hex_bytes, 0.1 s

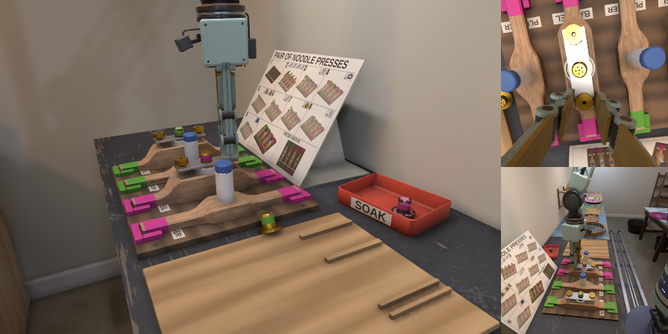R -54 230 708, 0 100 0, -14 0 99, 35. Camera 329, -1 37 93, 100 3 0

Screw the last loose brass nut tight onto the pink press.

800800800800800800E8D
